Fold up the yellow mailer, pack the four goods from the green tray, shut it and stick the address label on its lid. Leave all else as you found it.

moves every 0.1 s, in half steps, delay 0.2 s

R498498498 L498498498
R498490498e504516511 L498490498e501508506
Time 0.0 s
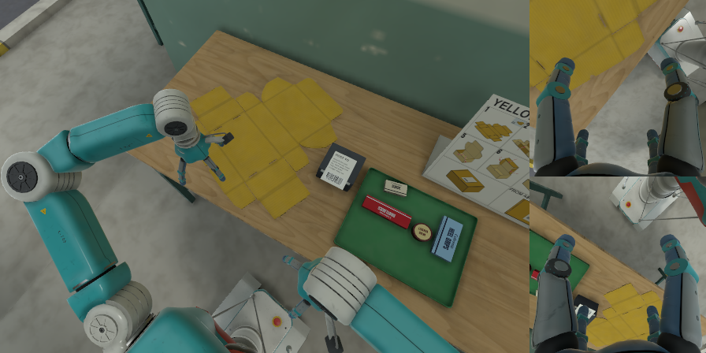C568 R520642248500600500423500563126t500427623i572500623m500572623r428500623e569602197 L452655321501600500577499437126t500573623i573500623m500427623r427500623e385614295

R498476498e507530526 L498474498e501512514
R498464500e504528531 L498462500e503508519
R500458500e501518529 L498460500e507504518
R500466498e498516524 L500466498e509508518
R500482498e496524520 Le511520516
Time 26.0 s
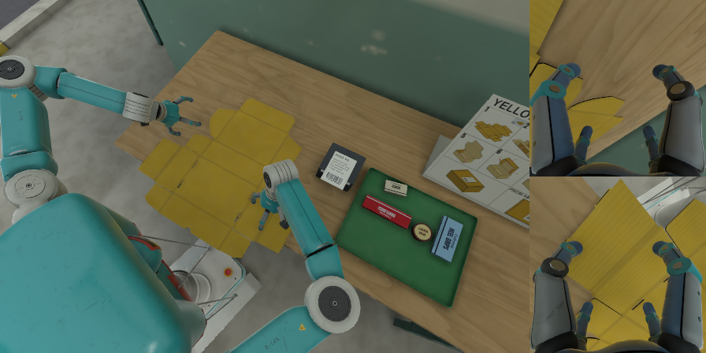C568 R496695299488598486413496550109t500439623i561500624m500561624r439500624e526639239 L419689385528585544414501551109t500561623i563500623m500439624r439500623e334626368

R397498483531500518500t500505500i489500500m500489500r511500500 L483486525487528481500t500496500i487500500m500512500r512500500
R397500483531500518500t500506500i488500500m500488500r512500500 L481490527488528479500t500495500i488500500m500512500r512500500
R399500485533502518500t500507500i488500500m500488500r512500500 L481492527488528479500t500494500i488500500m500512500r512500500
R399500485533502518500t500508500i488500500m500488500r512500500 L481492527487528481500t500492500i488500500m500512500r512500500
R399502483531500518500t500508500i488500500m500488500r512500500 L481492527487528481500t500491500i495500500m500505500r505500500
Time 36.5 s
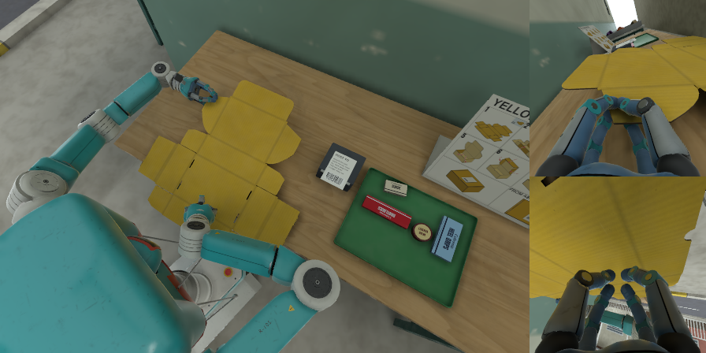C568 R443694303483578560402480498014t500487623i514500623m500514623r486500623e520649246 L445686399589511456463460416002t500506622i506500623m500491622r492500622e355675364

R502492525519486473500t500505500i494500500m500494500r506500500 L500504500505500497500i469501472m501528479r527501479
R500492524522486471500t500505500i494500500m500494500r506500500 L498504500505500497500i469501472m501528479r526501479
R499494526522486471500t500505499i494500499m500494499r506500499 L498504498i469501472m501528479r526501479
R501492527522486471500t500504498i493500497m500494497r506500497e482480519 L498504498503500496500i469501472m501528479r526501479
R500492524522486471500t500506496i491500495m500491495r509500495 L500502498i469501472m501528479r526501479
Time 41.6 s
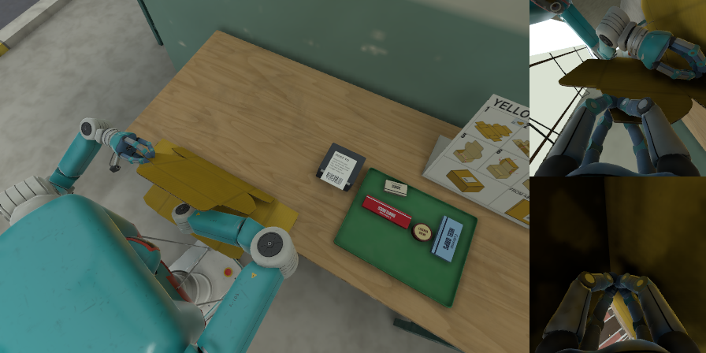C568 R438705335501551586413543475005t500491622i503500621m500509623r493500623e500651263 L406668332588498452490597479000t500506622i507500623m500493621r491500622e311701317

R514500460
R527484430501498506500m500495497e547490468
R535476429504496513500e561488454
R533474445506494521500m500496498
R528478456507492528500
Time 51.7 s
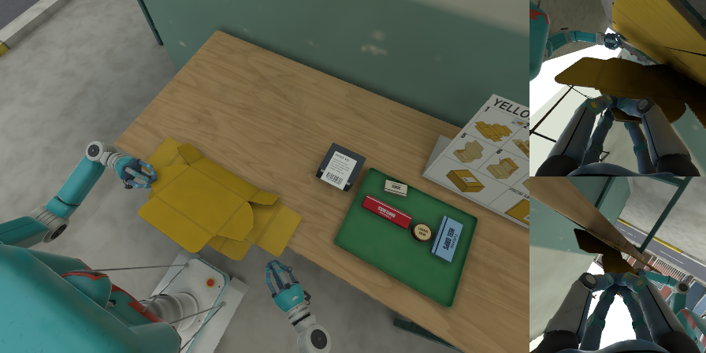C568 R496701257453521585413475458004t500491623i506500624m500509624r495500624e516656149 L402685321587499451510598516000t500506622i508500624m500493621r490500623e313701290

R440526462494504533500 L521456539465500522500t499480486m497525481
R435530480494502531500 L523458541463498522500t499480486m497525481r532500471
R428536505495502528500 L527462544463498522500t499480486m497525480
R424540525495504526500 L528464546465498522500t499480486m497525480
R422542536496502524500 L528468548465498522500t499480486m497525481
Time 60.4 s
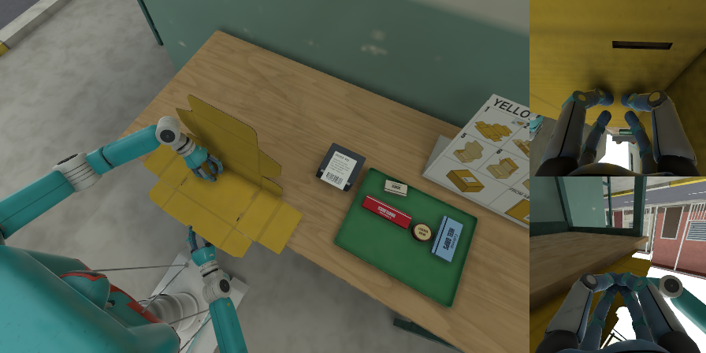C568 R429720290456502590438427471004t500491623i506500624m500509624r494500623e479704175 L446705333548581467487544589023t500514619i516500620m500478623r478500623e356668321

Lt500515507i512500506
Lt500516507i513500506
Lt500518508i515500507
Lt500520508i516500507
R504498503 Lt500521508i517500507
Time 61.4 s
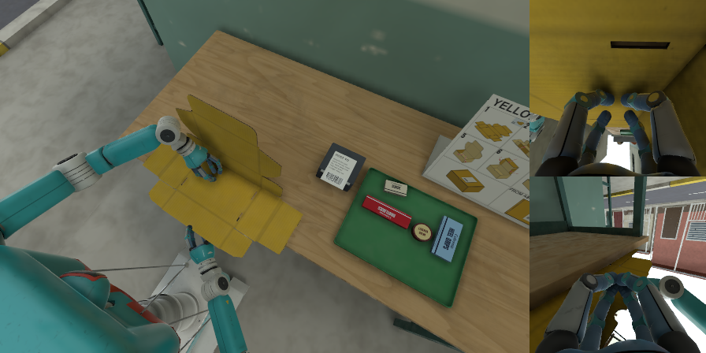C568 R429720291456502590438427471004t500491623i506500624m500509624r494500623e479705177 L446705333547582467488543589023t500515620i515500621m500478623r479500624e356668321

R498468498491502506500 Lt500530507i526500506
R498458498482504511500 Li528500506
R496458497475506516500 Lt500531507i529500506
R498460500470506517500 Li530500506
R500456502468508517500 Lt500531507i530500506
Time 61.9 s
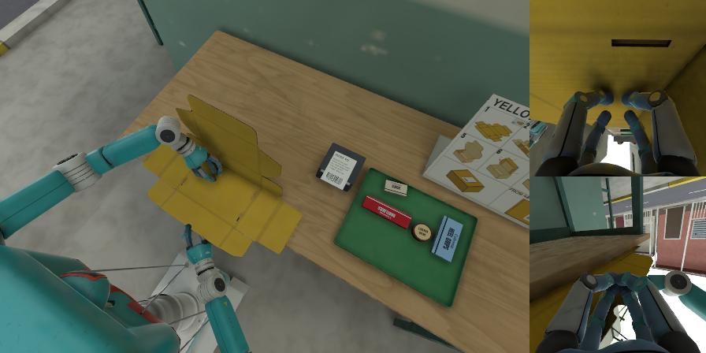C568 R428714290458508590442421480004t500491623i506500624m500509624r494500623e483703178 L446705333547581467488543589024t500516620i516500621m500478623r479500624e356668321

R503454507469510515500 Lt500531507i531500506
R506452511469510513500 Lt500532507i532500506
R509450518467510512500 Li533500506
R514452525467510512500 Lt500532507i534500506
R518456534468510510500 Lt500533506i534500505
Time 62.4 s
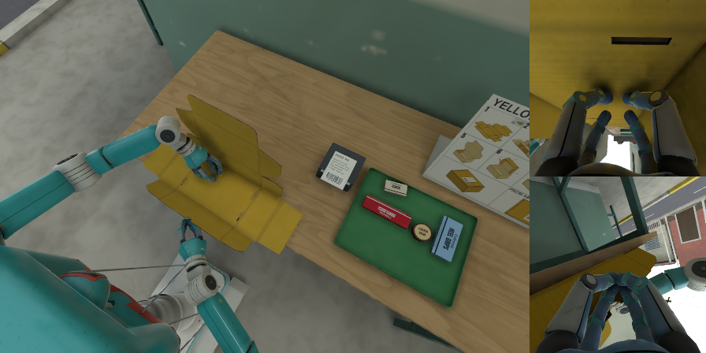C568 R429703291463528588454412509004t500491623i506500624m500509624r495500623e489701184 L446704333548581467488543589026t500517621i517500622m500478623r479500624e356668321

R521462539468508508500 Lt500533506i535500505
R525468543468508508500 Li535500505
R530476548468510506500 Lt500532506i535500504
R531484551470510507500 Li536500504
R531492552470508507500
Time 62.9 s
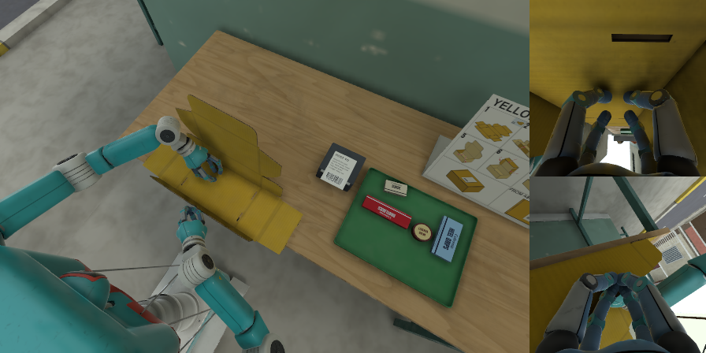C568 R434693299467550580465415539004t500491623i506500624m500509624r495500623e493697204 L447704333548581467489543589027t500519621i519500622m500478623r479500624e356668321

R533500553468508506500 Li536500504
R533508553467508504500 Li536500504
R531518552467508504500 Lt500531506i537500504
R528526548469508504500m500495497
R524526537475506502500r504500498
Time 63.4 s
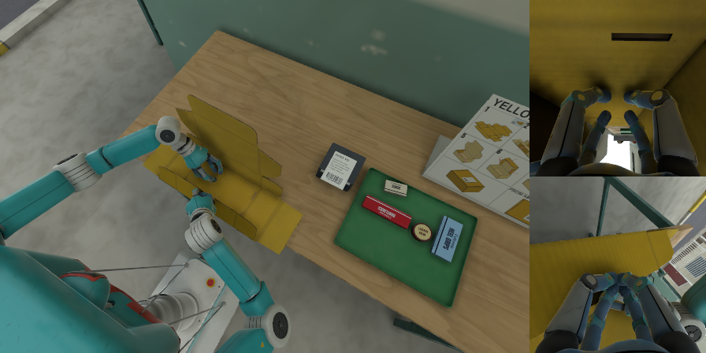C568 R441692311469569565473428564004t500491623i506500624m500509624r495500623e494689222 L447704333548581467489543589028t500519621i520500622m500478623r479500624e356668321

R518522526487504502500
R516520521t500512492i483500488m500483489r516500489
R516522521498502500500t500520486i472500477m500472479r527500479 Lt500530506
R516522521498502498500t500524483i468500471m500468473r531500473
Ri468500473m500469475 Lt500529506
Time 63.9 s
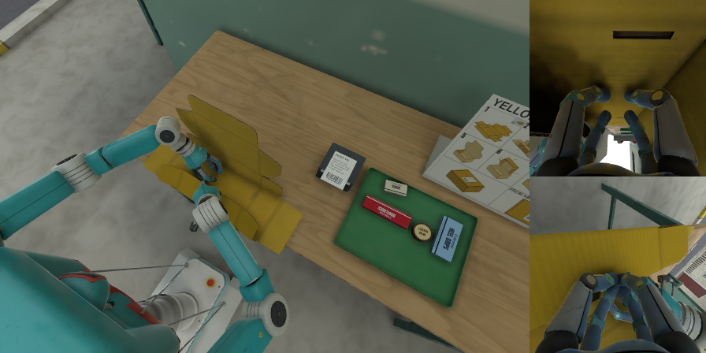C568 R444696316469577556476437574002t500492622i505500623m500508623r496500622e494684230 L447704332548581467489543589029t500521622i522500623m500478623r479500624e356668321

R515520519 Lt500528506
hold
Rt500523485r531500474 Lt500527505
Ri468500472m500469475 Li533500503
Lt500526505i533500504
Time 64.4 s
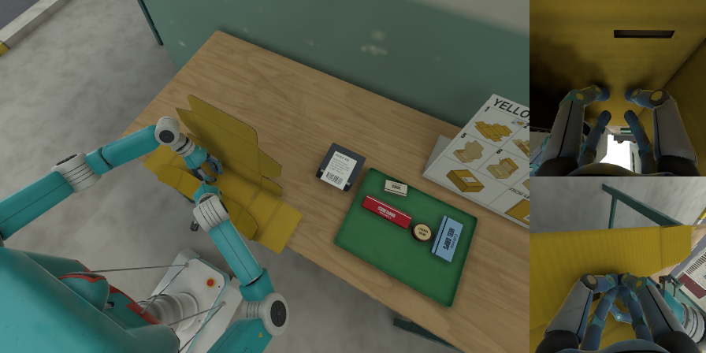C568 R444696316469577555476438574000t500494622i504500623m500507622r496500622e494684230 L447704332548581467489543590029t500521623i523500623m500478623r479500624e356668321

Rt500524484r532500473 Lt500525505
Rm500469474 Li532500504
Lt500524505
hold
hold
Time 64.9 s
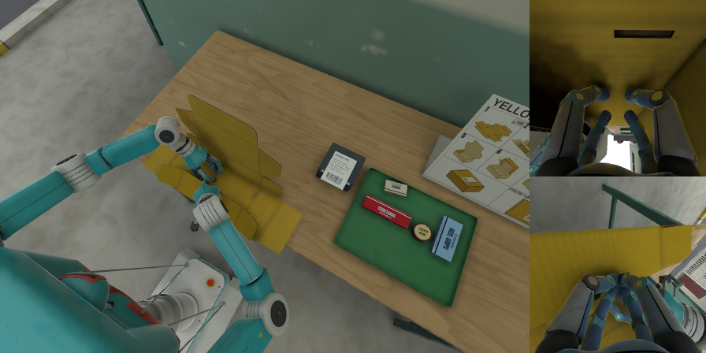C568 R444696316469578555476438574000t500494623i505500623m500507623r496500623e494684230 L447704332548581467488543590029t500521623i523500623m500478623r479500624e356668321

Lt500523505i531500504
hold
Lt500522504
Li530500504
hold
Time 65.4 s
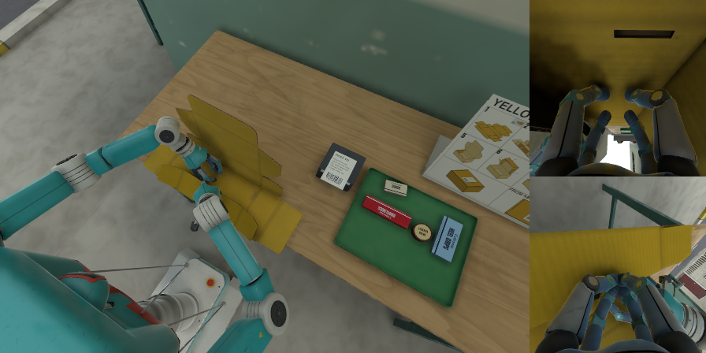C568 R444696316469578555476438574000t500494623i505500623m500507623r496500623e494684230 L447704332548581467488543589029t500521623i523500623m500478623r479500624e356668321

Lt500521505
Lt500520505
Li529500504
Li529500505
Lt500519505
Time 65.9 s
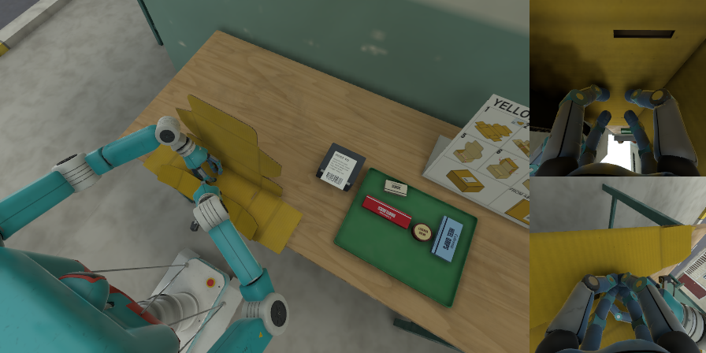C568 R444696316469578555476438574000t500494623i505500623m500507623r496500623e494684230 L447704332548581467489543589029t500521622i523500623m500478623r479500624e356667321

Li528500505
hold
Lt500518505
Li527500505
hold
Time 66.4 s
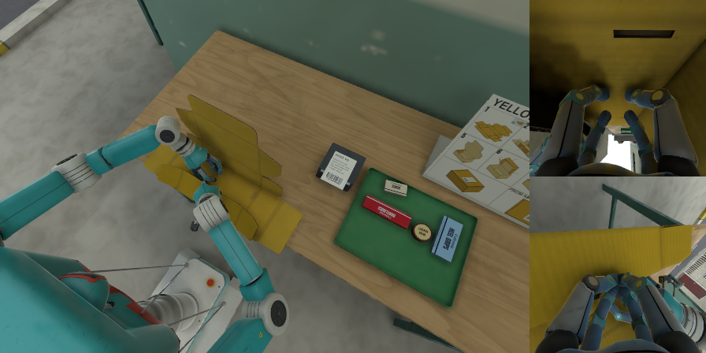C568 R444696316469578555476438574000t500494623i505500623m500507623r496500623e494684230 L447704332548581467489543589029t500521622i523500623m500478623r479500624e356667321

hold
Lt500517505i526500505
hold
hold
Li525500505
Lt500516505
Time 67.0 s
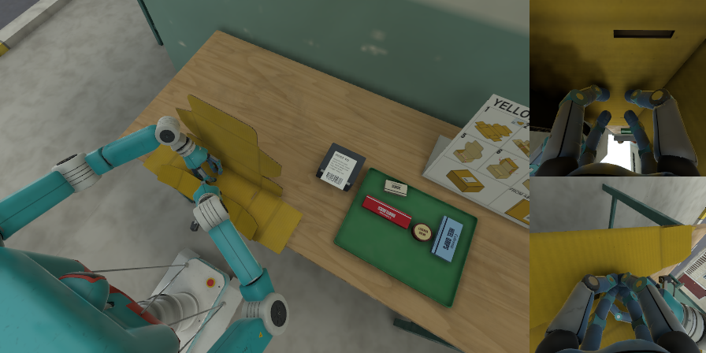C568 R444696316469578555476438574000t500494623i505500623m500507623r496500623e494684230 L447704332548581467489543589029t500521622i523500623m500478623r479500624e356667321

hold
hold
Li524500505
Lt500515505
hold
Li523500505
hold
Li522500506
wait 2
Lt500514504
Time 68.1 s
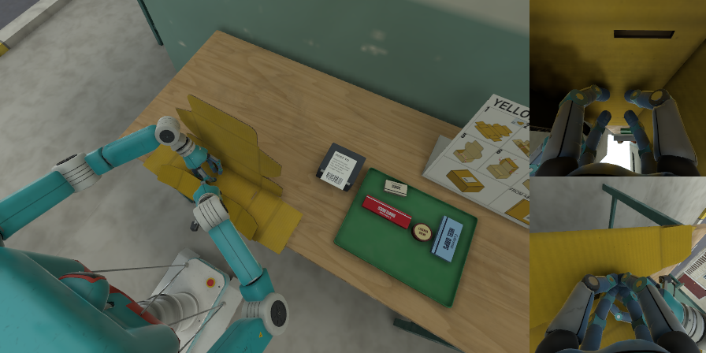C568 R444696316469578555476438574000t500494623i505500623m500507623r496500623e494684230 L447704332548581467489543589029t500521623i522500623m500478623r479500624e356668321

Li522500505
hold
R512514512502502498500
R506502503507502497500
R499494494511500498500
R493488484517498497500 Li521500505
R488488477521498498500
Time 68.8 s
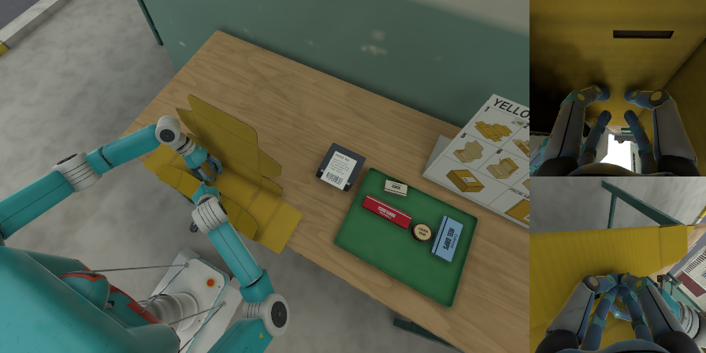C568 R443695315470576558475435572000t500494623i505500623m500507623r496500623e494684229 L447704332548581466489544589029t500521623i522500623m500478623r479500624e356667321

R487492473523496498500
R487494471523494496500
R485496471521494496500 Lt500513504
R483500470521494496500
R483504470521494496500
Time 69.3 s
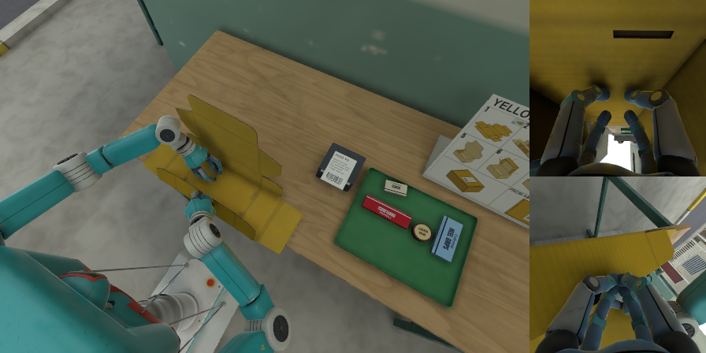C568 R439691307469564571471423557000t500494623i505500623m500507623r496500623e495689220 L447704332547581466489544589029t500521623i522500623m500478623r479500624e356667322

R483508470521494496500
R483512472521494496500t500522485i470500476m500471478r529500476
R483518472521494496500t500515490i478500485m500480486r521500485 Li520500505
R484522475521492496500t500508495i488500493m500490494r511500493
R489518482517494495500t500504498i494500497m500496498r505500498
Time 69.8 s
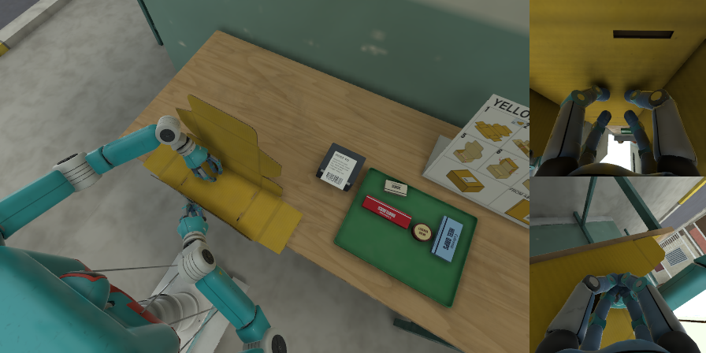C568 R434693299468550581464415538000t500494623i505500623m500507623r496500623e494696207 L447704332547581466489544589029t500521623i522500623m500478623r479500624e356667322

Rt500504497r505500497
R502502502502500500500t500504497m500495497
hold
Ri494500496 Li519500504
R505490505492500497500t500502498i496500497m500497497r503500498 L487520504t500519503i526500503m500494501r494500500
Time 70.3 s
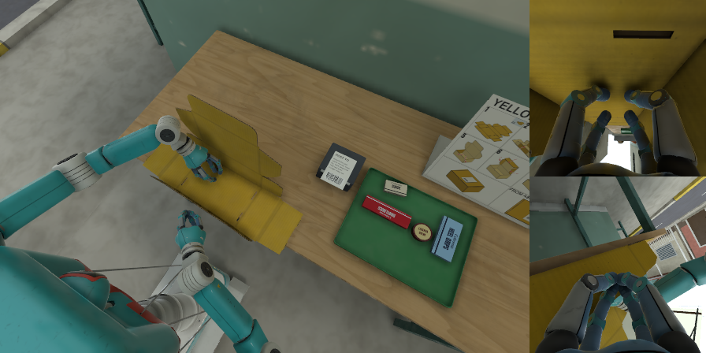C568 R431695295466542584461412528004t500491624i506500624m500509624r495500624e492698198 L447704332547581466489544589029t500521623i522500623m500478623r479500624e356667322

R509474508477500490500t500493499i508500499m500506499r492500500 L474482507t500521502i527500502m500494500
R508460510468500484500t500482500i519500500m500517500r479500501 L457444514500498500500t500521502i528500502
R507456507467500482500t500484499i523500500m500520500r476500500 L447422521505498495500t500510500
R511458504469498482500t500485500r481500500e506454591 L440420526509500494500t500493499i491500498e438476527
R520460504471496482500t500493500i510500500m500508500 L431432532512500492500t500488499i482500498
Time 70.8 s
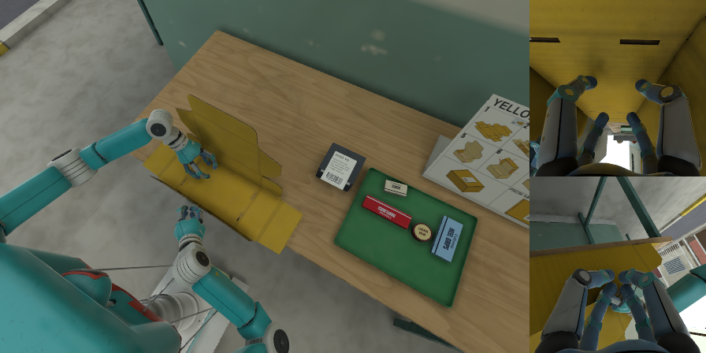C568 R434690297470558576454422542023t500481623i515500623m500517623r485500624e495694210 L440696335547582467488543589053t500540625i546500626m500473623r473500624e351667324

R532464502477490483500r496500500 L429444542510502492500t500489499i481500498
R549468499483482485500r499500500 L432458547505502493500t500494499
R568470494488474488500 L443474557499502496500
R579472492494468489500t500501500 L448498570490504498500i497500499
R581476493498466491500 L455516577484504499500
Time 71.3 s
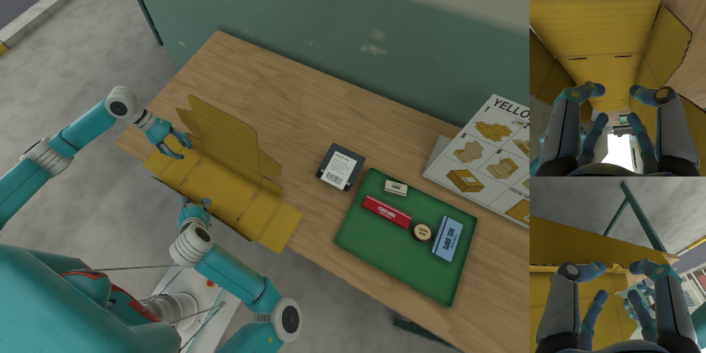C568 R443681297474577558438441552044t500471623i528500623m500528623r471500623e501680227 L423681346553581473491537593043t500529623i530500624m500472623r473500624e335661329

R578478494498468491500i499500500m500499500r501500500 L461526578482504499500
R576480494498468491500t500501500 L469526568484504499500
R580482496499466492500e530472471 L483514536490502500500
R583488501503466492500
R582498507507466495500
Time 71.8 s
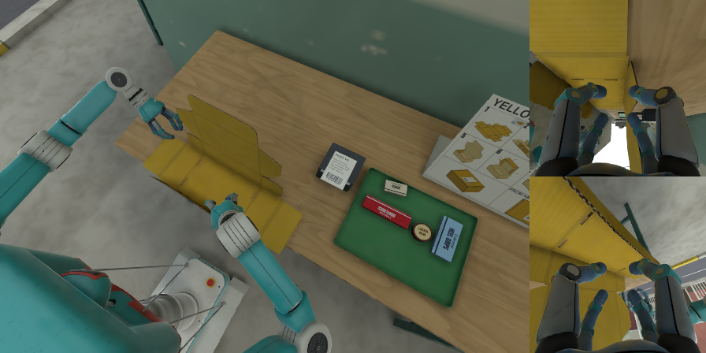C568 R465675295465582546420448531042t500472623i528500623m500528623r472500623e515668218 L413686365553575460495550586042t500528623i528500623m500472623r473500624e338655331

R583508515509464498500
R581518523513464498500
R580522527514466499500
R580524527514466501500
R580524527516466501500
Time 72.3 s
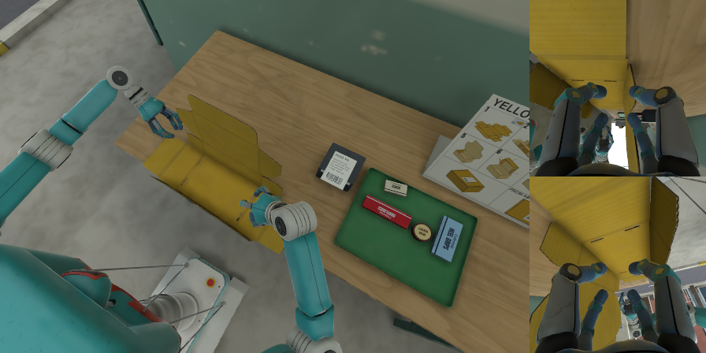C568 R488677299453580538414449499042t500472623i528500623m500528623r472500623e520664213 L413686366552575459495550586042t500528623i528500623m500472623r473500624e339654332

R580524529516466499500
R569520525514470499500
R538510513508482499500
hold
L498496498
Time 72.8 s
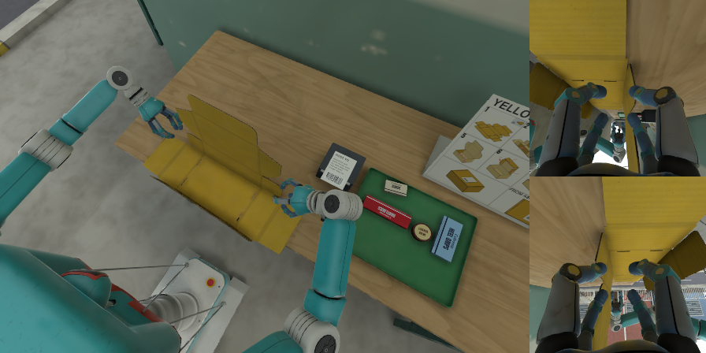C568 R508684306441574532420450468042t500472623i528500623m500528623r472500623e518661221 L413686366552575460494550586042t500528623i528500623m500472623r473500624e339654332

hold
hold
hold
R497498495
hold
hold
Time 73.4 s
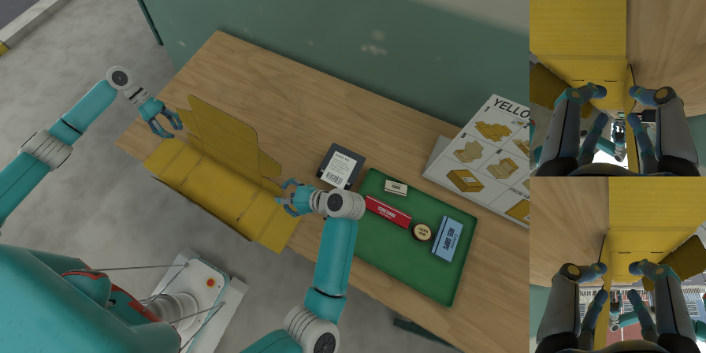C568 R508684306441574532420451467042t500472623i528500623m500528623r472500623e518660222 L413686366552575459495550586042t500528623i528500623m500472623r473500624e339654332

R498498502500502500500 L504500501
R499510526500506498500 L524512515502498498500
R499524549502510498500 L544526524504496499500
R492528541 L540530514
R486524522500502498500 L527524497
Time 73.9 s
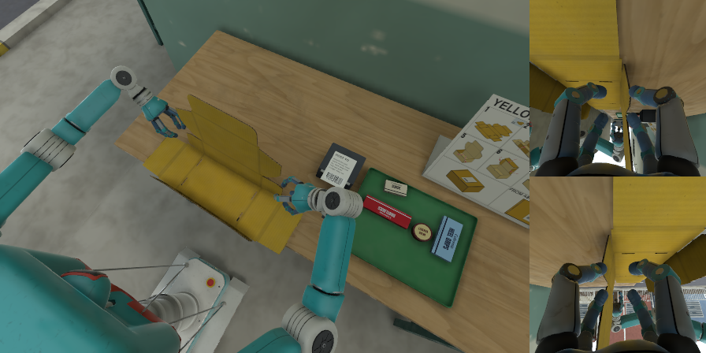C568 R508686310443575534418451469042t500472623i528500623m500528623r472500623e517660223 L416688368553575461494550587042t500528623i528500623m500472623r473500624e342653332

R482520511 L517520487
R480520509 L515520486
R482522509 L515524486
R482520509 L517520487
R487510504 L510510490
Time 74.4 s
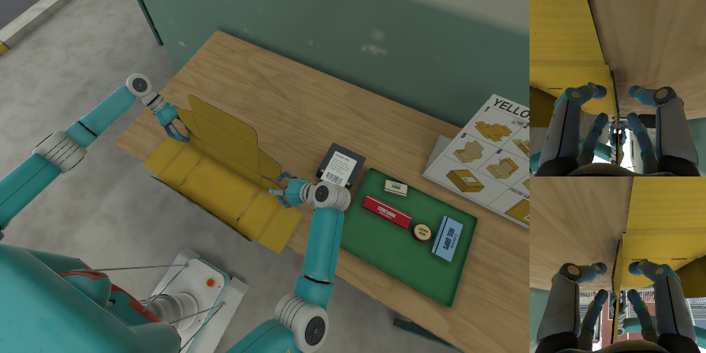C568 R504693316444575536417452471042t500472623i528500623m500528623r472500623e513663228 L423696367553575462493549587042t500528623i528500623m500472623r473500624e351653330

hold
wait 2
Rt500504500i495500500m500496500r505500500 Lt500495500i495500500m500504500r506500500
hold
Rt500504500i495500500m500496500r505500500 Lt500495500i495500500m500504500r506500499
Rt500504500i494500500m500496500r505500500 Lt500495500i495500500m500504500r506500499
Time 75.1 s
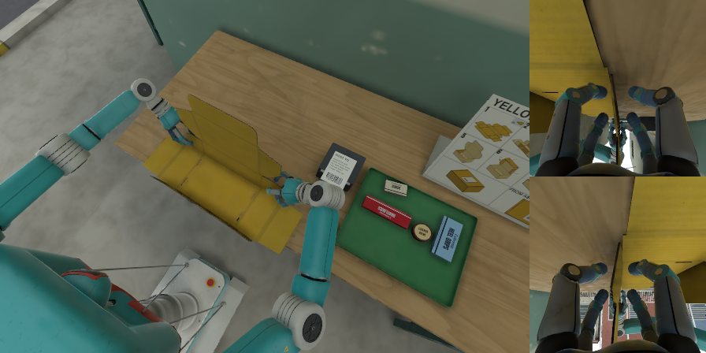C568 R502695317444575536417452471039t500474623i526500623m500526623r474500623e512664229 L425698365554575462493549587039t500526623i526500623m500474623r475500624e352655329

Rt500504500i495500500m500496500r505500500 Lt500495500i495500500m500504500r506500500
Rt500504500i494500500m500496500r505500500 Lt500495500i495500500m500504500r505500500
Rt500504500i494500500m500496500r506500500 Lt500495500i495500500m500504500r505500500
Rt500504500i494500500m500496500r506500500 Lt500495500i495500500m500504500r506500500
Rt500504500i494500499m500496500r506500499 Lt500495500i495500500m500505500r505500500
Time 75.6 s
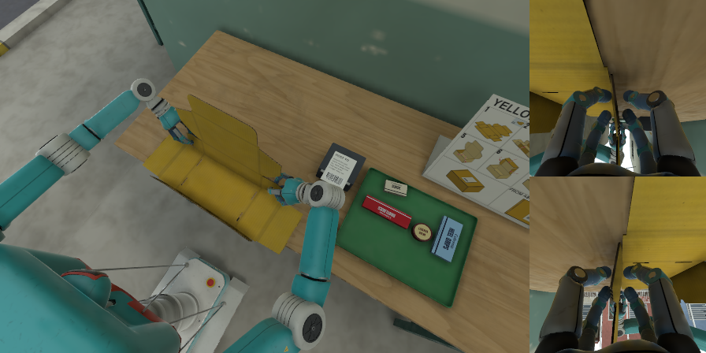C568 R502695317444575536417452471027t500480623i518500623m500521623r481500623e512664229 L425698366554575462493549587026t500518623i519500623m500479623r483500623e352655329

Rt500504500i494500499m500495500r506500499 Lt500495500i495500500m500505500r505500500
Rt500504500i494500500m500495500r506500500 Lt500495500i494500500m500505500r506500500
Rt500504500m500495500r505500500 Lt500495500i494500500m500505500r506500500
Rt500505500i495500500m500495500r505500500 Lt500495500i494500500m500505500r506500500
Rt500505500i500500499m500495500r500500499 Lt500495500i499500499m500505500r501500499
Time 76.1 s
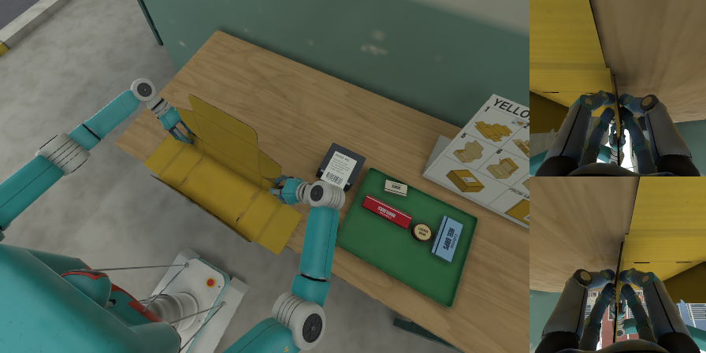C568 R502695317444575536417452471015t500486623i511500623m500515623r488500624e512664229 L425698366554575462493549587012t500511623i513500624m500486623r490500624e352655329

Rt500505500m500495500 Lt500499500m500505500
Rt500499500m500495500 Lt500500499
R498498500t500499500m500494500 Lt500493496i488500495m500507496r511500495
Rt500504498i494500498m500495497r506500498 Lt500488493i481500491m500514491r519500490
Rt500511494i487500493m500489492r513500493 Lt500484491i477500487m500519487r523500486
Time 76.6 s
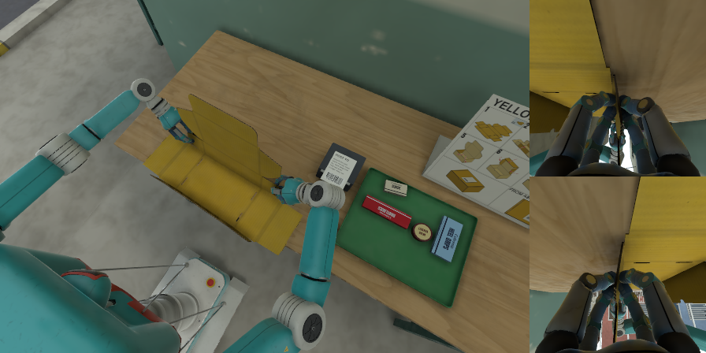C568 R502695317444575536417452471006t500490624i511500623m500509624r488500623e512664229 L425698366554575462493549587006t500509624i512500624m500490624r490500624e352655329

Rt500515491i481500488m500483487r520500488
R497496493498508500500t500514492m500482488 L497496495502492500500i479500487
R492496486496524499500i482500489r517500490 L492496486499476504500
R487496481494534499500 L488496479497466506500r521500487
R484494479492536501500 L488494475497464506500
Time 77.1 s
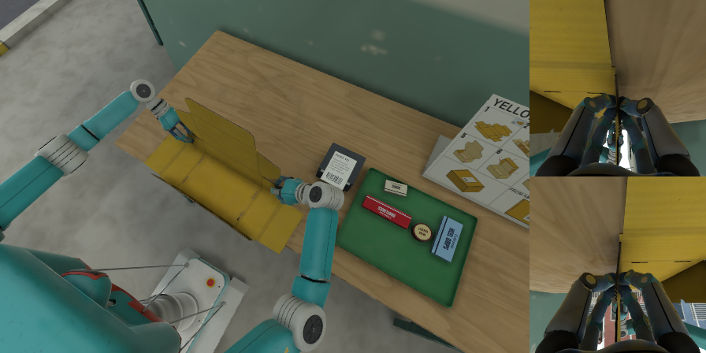C568 R502695316446575537416452475002t500492622i508500622m500508622r491500622e512665228 L425698365555576465489549587002t500507623i509500623m500491623r493500623e350656329

R483494483492536501500 L490494476499464506500
R483496485492536499500 L492494476499464508500
R481496484494534497500 L495494475499464506500
R480496486496536497500 L496494475501464504500e463514493
R480496488496536497500 L498496475501462506500i481501488r521501487
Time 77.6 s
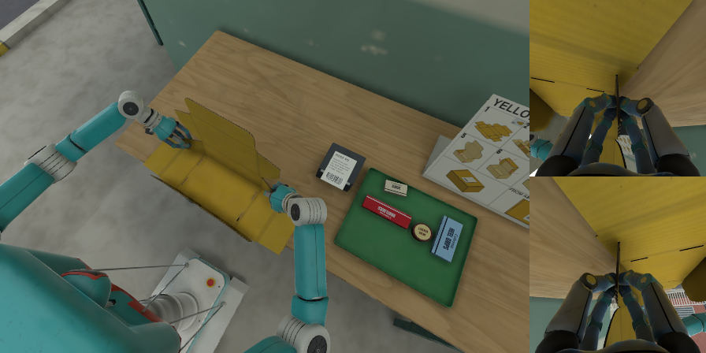C568 R498695312462579548412453508002t500492622i508500622m500508622r491500622e515670217 L422697359558580483457548577002t500507623i509500623m500491623r493500623e334666327

R479498490494536497500 L500496476501462506500
R479498492494536497500 L502496476501464504500
R477498494496536497500 L504496476501464504500
R477498494496536499500r515499491 L506496477501464504500
R478500496494536499500 L506496477501464504500
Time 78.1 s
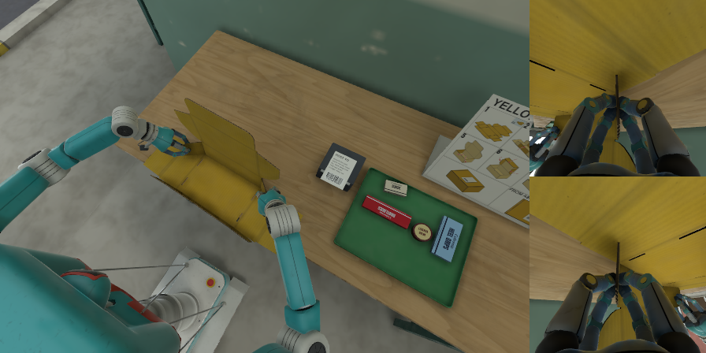C568 R493694310482582555419457538002t500492622i508500622m500508622r492500622e515673213 L422697354556583505431543558002t500507623i509500623m500491622r493500624e327669325

R478500498494536497500 L508496477501462506500
R478500500496536497500 L510498479499462506500
R477500502496536499500 L512498480499464504500i481501488r521501486
R479498504494536499500 L512496480499464504500i481501488r521501486
R479500504494536499500 L513496482499464506500i481501488r521501486
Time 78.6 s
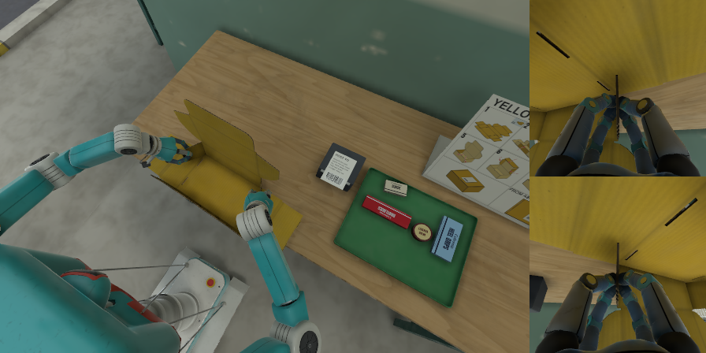C568 R488694309503584555436460565002t500492622i508500622m500507622r492500622e511676217 L424697349546585524413539530002t500507623i509500623m500492622r493500624e331672323

R479500506494536501500 L515498484499462506500i481501488r520501486
R480500507495536503500 L515498484499462504500i481502488m499517489r520502487
R480500509497536504500i482499488m501482488r515499491 L517498485498464502500i481502488m499517489r520502487
R480500511499536506500i482499488m501482488r514499491 L519498485496464499500i481502488m499517489r520502487
R481502513500536510500i482499488m501482488r514499491 L519498487493464495500i481502488m499517489r520502487
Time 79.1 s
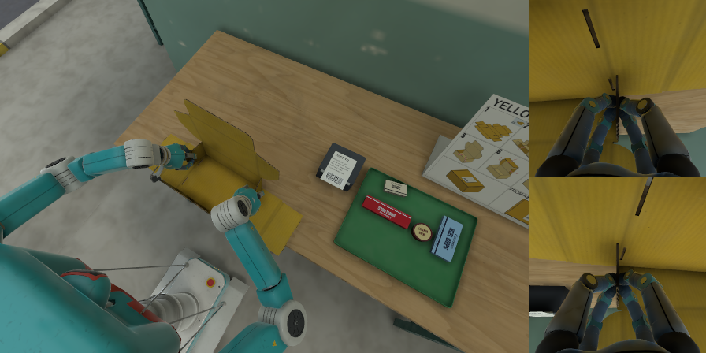C568 R483694310520586548462462584002t500492622i508500622m500507622r492500622e504678226 L427697345532587537406535498002t500507623i509500623m500492622r493500623e341674321

R481502513502534511500i482499488m501482488r514499491 L521498488493466493500i481502488m499517489r520502487
R483502515504534511500i482499488m501482488r514499492 L520498489494466491500i481502488m499517488r520502487
R485502516506534511500i482499488m501482488r515499492 L522498492494464489500i481502488m499517488r520502487
R485502517506534511500i482499488m501482488r515499492 L523500494494464489500i481502488m499518488r520502487
R487502518506534511500i482499488m501482488r515499492 L523500496496466489500i481502488m499518488r521502487
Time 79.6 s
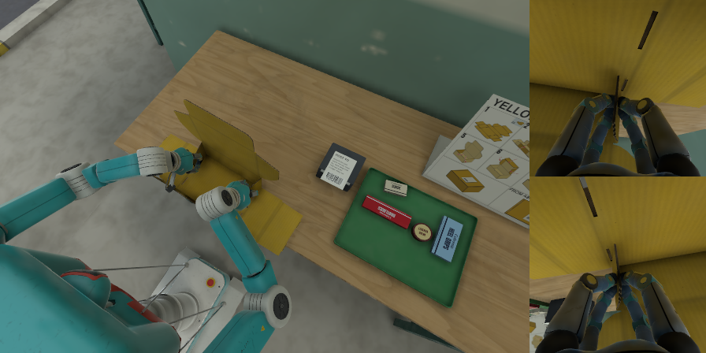C568 R478694314528586542495458590002t500493622i508500622m500508622r491500622e495680234 L432697342523588542415539465002t500507623i509500623m500491622r493500623e352676317

R488502520506534511500i482499488m501481488r515499492 L523500498496466489500i480502488m499518488r521502487
R488502520506532509500i481499488m501481488r515499492 L523500498494466489500i480502488m499519488r521502487
R490502521508532510500i481499487m501481487r515499492 L522498500494466487500i480502488m499519488r521502487
R493502517506524509500i481499487m501481487r515499492 L518498499496474489500i480502487m499519487r521502486
R494500509503512507500i480499487m501480487r515499492 Li480502487m499519487r521502486
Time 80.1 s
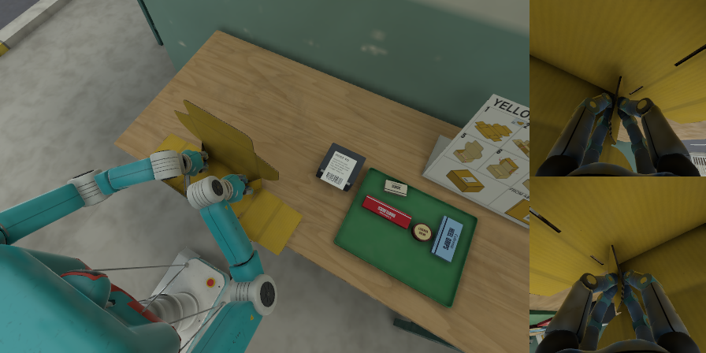C568 R475694318534586537527453584003t500493622i509500623m500509623r491500622e486681240 L438697342516588545436544437003t500506623i509500624m500490623r492500624e361677312

L504498499i480502486m499519487r521502486
R498500502 Li480502486m499519487r521502486
Li480502486m499519487r521502486
R499500496502490498500i480499486m501480487r515499493 L497498495502510498500i480502487m499519488r521502487
R501502486501476494500i480499486m501480487r515499493 L489498494506522501500i480502487m498519488r521502487
R502502480498468491500i480499486m501480487r514499493 L481498492507532505500i480502487m498519488r521502487
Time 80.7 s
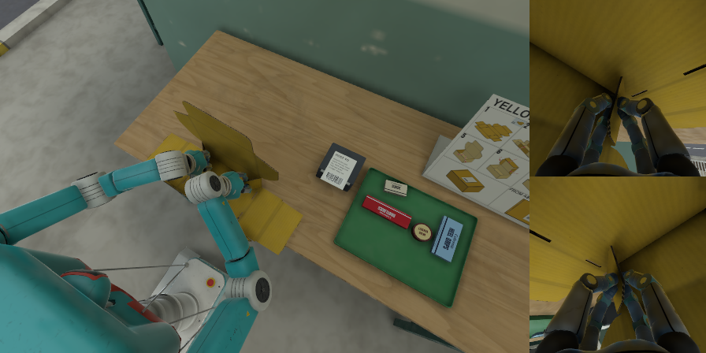C568 R475694320536586536537452580003t500493622i509500623m500509623r491500622e482680243 L439697342514588546443545431003t500506623i509500624m500490623r492500624e365676310

R506500481496466491500i480499486m501480487r514499492 L481496494507536507500i480502487m498519488r521502487
R508500481494464491500i480499486m501480487r514499492 L480496498504536509500i480502487m498519488r521502487
R510500481494464491500i480499486m501480487r514499492 L480496500504536511500i480502487m498519488r521502487
R509498483494466491500i480499486m501480487r514499492 L480496500504534511500i480502487m498519488r521502487
R511498484494466491500t500511493m501481487r514499492 L479496502504534509500i480502487m498519488r521502487
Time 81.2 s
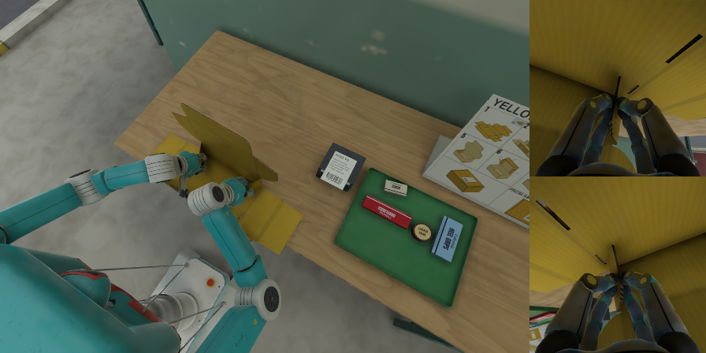C568 R476694316533585542511452587002t500493622i508500623m500508623r491500622e489682237 L435697341521586546426545451002t500506623i509500624m500491623r493500624e357678313

R515498484494466491500m501481487r514499492 L481496505504534509500i480502487m498519488r521502487
R515498484494466491500m501481487r514499492 L480496507506534509500i480502487m498518488r520502487
R517498487496468491500m501481487r514499492 L480498509506532509500t499487492i480502487m498518488r520502487
R516498489498468489500m501481487r514499492 L480498511507532507500i480502487m498518488r520502487
R518498489499466492500m501482487r513499492 L482496511506534503500t499487491i480502487m498518488r520502486
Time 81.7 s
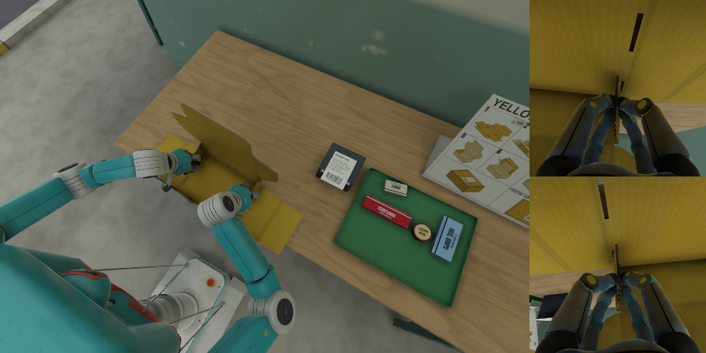C568 R480694312526585546478458588002t500493622i508500622m500508622r491500622e498680231 L430697342528586543410539479002t500506623i509500624m500491622r493500624e348676318

R518498489501466496500m501482488r513499493 L484496511502534500500t499486491i481502487m498518488r520502486
R518498491502466498500i481499487m501482488r513499493 L486496512502534498500i481502488m498517489r520502487
R520498493504466499500i481499487m502482488r513499493 L485496514503534496500t499486492i481502488m498517489r520502487
R515496495504474501500m502482488r513499492 L488496510501526496500t499486492i481502488m498517489r520502487
R507496497502488500500m502482488r513499492 L493498505t499486492i481502488m498517489r520502487
